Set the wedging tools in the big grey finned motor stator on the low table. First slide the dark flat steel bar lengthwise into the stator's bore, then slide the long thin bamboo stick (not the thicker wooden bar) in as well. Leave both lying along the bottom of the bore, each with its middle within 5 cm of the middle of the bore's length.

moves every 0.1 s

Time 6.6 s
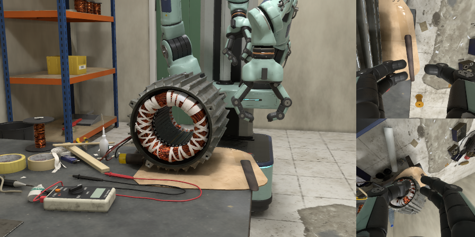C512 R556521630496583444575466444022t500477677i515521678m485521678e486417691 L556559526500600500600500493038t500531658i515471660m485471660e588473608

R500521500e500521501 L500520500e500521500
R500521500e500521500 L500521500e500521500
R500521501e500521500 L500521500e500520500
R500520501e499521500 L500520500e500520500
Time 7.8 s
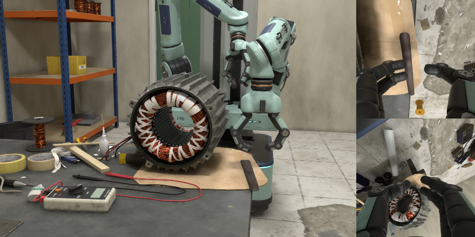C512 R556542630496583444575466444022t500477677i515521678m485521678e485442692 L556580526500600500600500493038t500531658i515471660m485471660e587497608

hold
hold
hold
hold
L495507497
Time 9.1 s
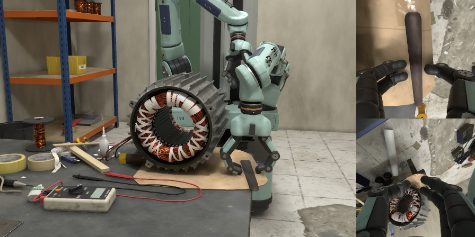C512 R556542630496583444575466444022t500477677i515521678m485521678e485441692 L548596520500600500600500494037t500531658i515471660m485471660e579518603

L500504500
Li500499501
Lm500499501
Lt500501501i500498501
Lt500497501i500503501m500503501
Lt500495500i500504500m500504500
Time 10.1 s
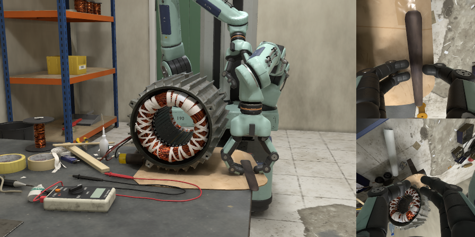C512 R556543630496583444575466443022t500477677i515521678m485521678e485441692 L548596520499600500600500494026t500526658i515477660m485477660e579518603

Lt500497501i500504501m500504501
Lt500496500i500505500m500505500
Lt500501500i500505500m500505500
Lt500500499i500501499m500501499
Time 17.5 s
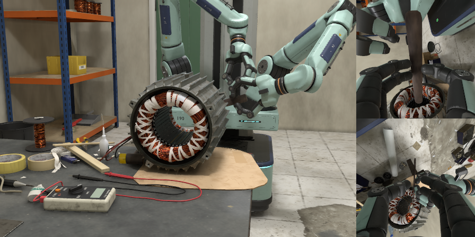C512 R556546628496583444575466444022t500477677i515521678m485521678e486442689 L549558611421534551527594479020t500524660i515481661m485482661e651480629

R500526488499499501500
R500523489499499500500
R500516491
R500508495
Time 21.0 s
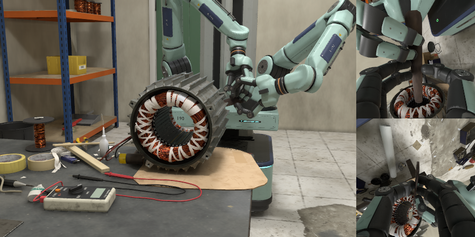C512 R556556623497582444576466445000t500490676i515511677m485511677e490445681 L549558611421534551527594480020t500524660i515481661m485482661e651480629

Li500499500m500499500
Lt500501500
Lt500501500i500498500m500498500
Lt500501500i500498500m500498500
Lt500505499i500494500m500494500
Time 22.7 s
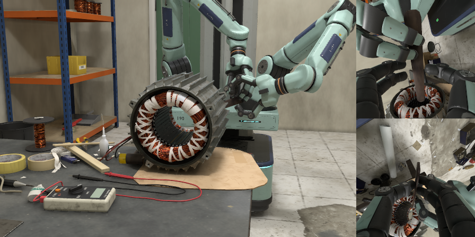C512 R556557623497583444576466445000t500490676i515511677m485511677e490445681 L549558611421534551527594479041t500532659i515470660m485469660e651480629

Li500499500
hold
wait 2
L507497495
L515494490
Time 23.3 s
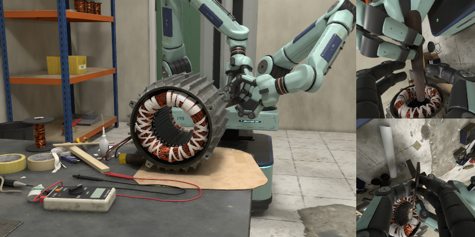C512 R556557623497583444576466445000t500490676i515511677m485511677e490445681 L550557610421534551527594480043t500533659i515469660m485469660e651480629

L524490485
R499499501 L530486481
R494500502501499502500 L535483478
R487501502503498504500 L536482477
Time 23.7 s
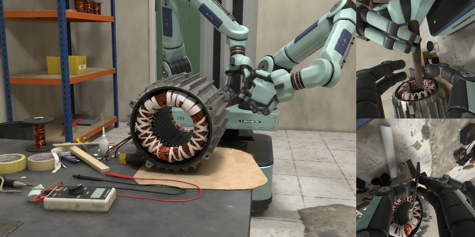C512 R555557623496583444577467445000t500490676i515511677m485511677e490445681 L562552602421534551528594479043t500533659i515469660m485468660e655480632

R477502503505497506500 L537480476
R470503503506496508500 L535480477
R464505498507495510500 L527484482
R462506492507493511500 L518489488
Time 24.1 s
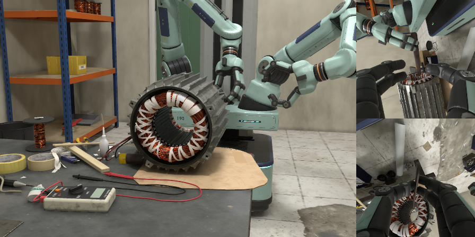C512 R543558624490587452583480448000t500490676i515511677m485511677e484444684 L577544593421535550528594479043t500533659i515469660m485468660e658481633

R462507485507492512500 L509494494
R464507479506490513500
R466509473505489513500
R468509470504489513500
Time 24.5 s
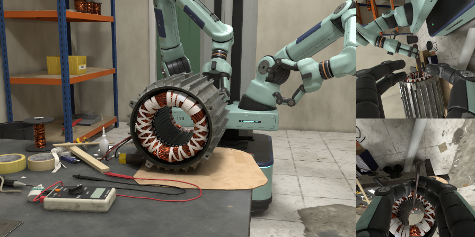C512 R527562616482589458591500459000t500490676i515511677m485511677e479446681 L579542592421534551528594479043t500533659i515469660m485468660e659482633

R470510470502489513500t500521489m500482492
R473510469501490512500
R477510469500491510500
R480509470500493508500
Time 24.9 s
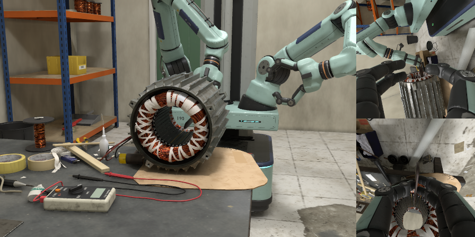C512 R515567603473587458595517474000t500490676i515511677m485512678e479450673 L579542592421534551527594479043t500533659i515469660m485468660e659482633

R485508472499495506500
R490506473499497504500e500510483
R493505475499499503500
R495505477
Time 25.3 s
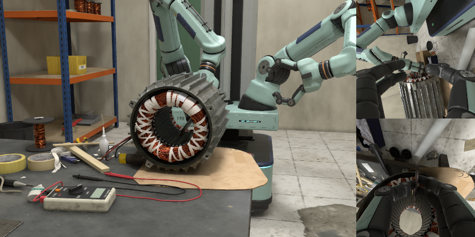C512 R510570591470585458595523478000t500490676i515511677m485512678e479455666 L579542592421534551528594479043t500533659i515469660m485468660e659481633

R497504481499500501500
R497502485500500501500
hold
R499500498
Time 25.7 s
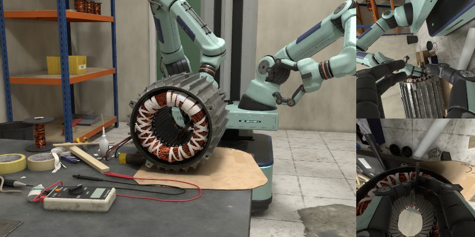C512 R508572585468585458594524478000t500490676i515511677m485512678e480457662 L579542592421534551527594479043t500533659i515469660m485468660e659481633

hold
hold
R501499500t500511495i500492497m500490496
Rt500501500i500499500m500499500
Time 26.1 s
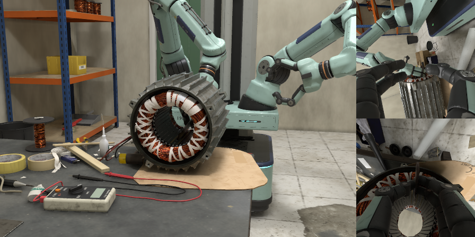C512 R509572585468585458595524478000t500489676i515511677m485512678e480457662 L579542592421534551527594479043t500533659i515469660m485468660e659482633

Rt500499500i500501500m500501500
hold
Rt500500499i500500499m500501499
Rt500499499i500501499
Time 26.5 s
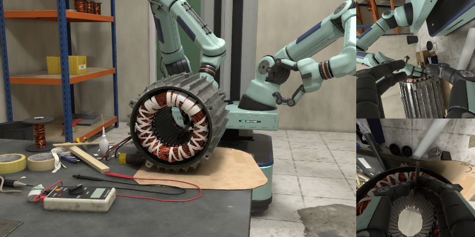C512 R509571585468585458594524478004t500487676i515513677m485514678e480457662 L579542592421534551527594479043t500533659i515469660m485468660e659482633

Rt500495500i500505500m500504500
Rt500489500i500510500m500509500
Rt500489500i500510501m500511500
Ri500506501m500509500
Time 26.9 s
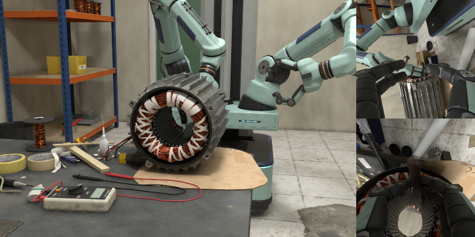C512 R509571585468585458595524478024t500477676i515523678m485523678e480457662 L579542592421534551527594479043t500533659i515469660m485468660e659482633

Rt500497500m500503500
Rm500499500
R501499504
R502498512m500498500
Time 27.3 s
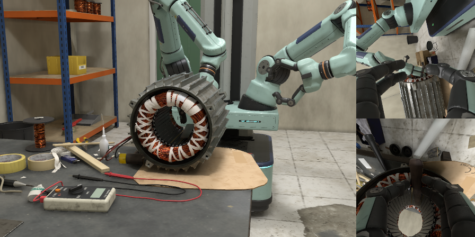C512 R509571586468585458594524478026t500475676i515524678m485524678e480457662 L579542592421534551527594479043t500533659i515469660m485468660e659482633

R505496523
R508494533
R507495540500500498500
R503499542499501493500
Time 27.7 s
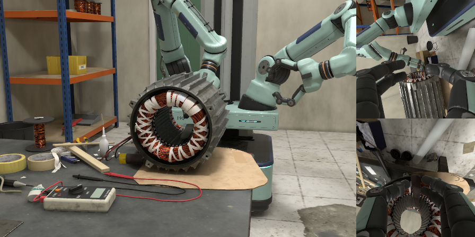C512 R512569601470585457595522478026t500475676i515524678m485523678e480452669 L579542592421534551527594480043t500533659i515469660m485468660e659482633

R496505537499501489500
R491511529499502486500
R489512520500502486500
R491509513500501489500
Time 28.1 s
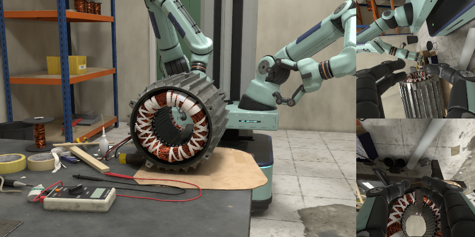C512 R509573612485588456597504475026t500475676i515524678m485523678e471448680 L579542592421534551527594479043t500533659i515469660m485468660e659482633

R495505508500500493500
hold
hold
hold
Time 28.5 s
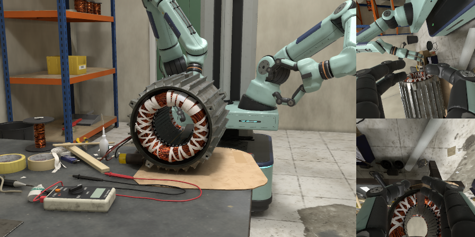C512 R508574613489589456597500476026t500475676i515524678m485523678e468448683 L579542592421534551527594479043t500533659i515469660m485468660e659482633

R497505496501500500500
R493509491
R493508485
R495503481
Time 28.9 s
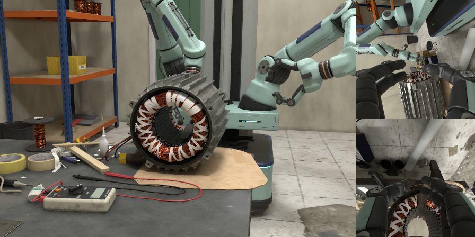C512 R506577609489589456597500475026t500475676i515524678m485523678e468450679 L579542592421534551527594479043t500533659i515469660m485468660e659481633

R497500478
R499500478
R501500477
R501499477
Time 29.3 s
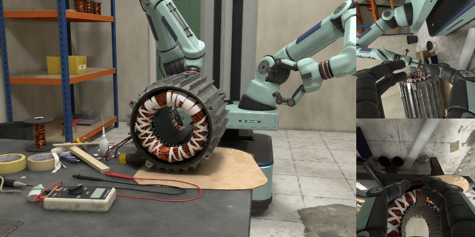C512 R506577599489589456597500476026t500475676i515524678m485523678e468452675 L579542592421534551527594479043t500533659i515469660m485468660e659481633

R500499480
R500499484
R500500491
R500500497
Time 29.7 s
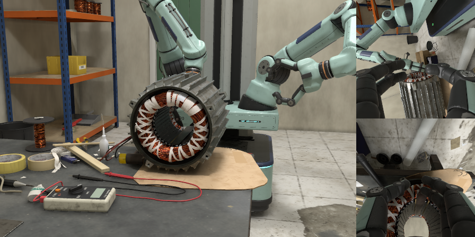C512 R506577594489589456597500476026t500475676i515524678m485523678e468454671 L579542592421534551527594479043t500533659i515469660m485468660e659481633

hold
hold
R502498508
R504497518m500501501e498495509
R503494530501501500500
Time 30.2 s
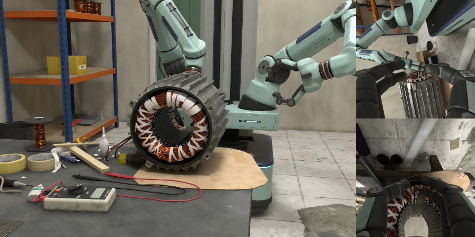C512 R507576597489589456597500475026t500475676i515524678m485524678e468453673 L579542592421534551527594479043t500533659i515469660m485468660e659482633

R497493537502502501500m500499500
R481490533504505501500m500499500
R464491525507507501500
R452493516509509500500
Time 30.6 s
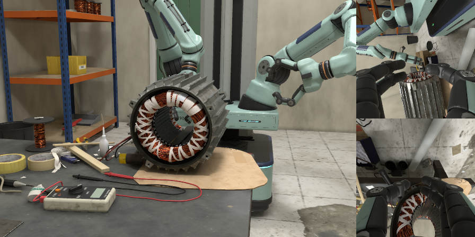C512 R499573610485591462595502470026t500475676i515524678m485523679e465448685 L579542592421534551527594480043t500533659i515469660m485468660e659482633

R448497509509509500500
R447502502508508501500
R447507496507507501500
R448512491506507501500
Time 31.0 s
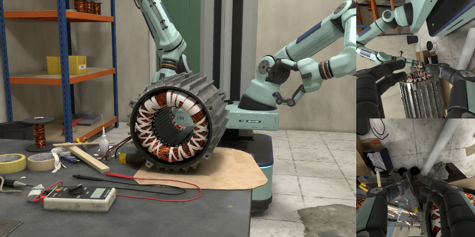C512 R477573613482595474591507459026t500475676i515524678m485523679e459449690 L579542592421534551527594479043t500533659i515469660m485468660e659481633

R450515487505506501500
R454516485504505501500
R458516486503504501500
R468512489502503501500
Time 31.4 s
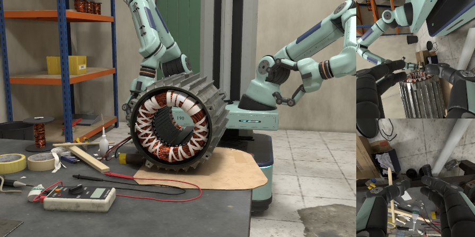C512 R457580607480596482588510453026t500475676i515524678m485523679e453454684 L579542592421534551527594479043t500533659i515469660m485468660e659481633

R478507493502502501500
R490503497
hold
hold
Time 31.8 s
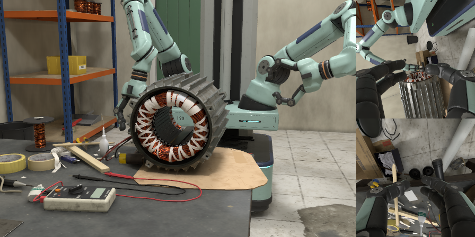C512 R452582606479596484587511452026t500475676i515524678m485523679e451456681 L579542592421534551527594479043t500533659i515469660m485468660e659481633

hold
hold
R493500503
R485501507
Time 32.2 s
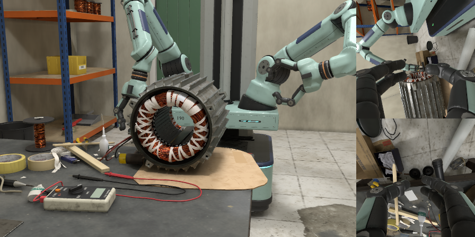C512 R451582606478596484587512452026t500475676i515524678m485523679e451456682 L579542592421534551527594479043t500533659i515469660m485468660e659481633

R474502512500501500500
R467504515
R465510514
R469517510
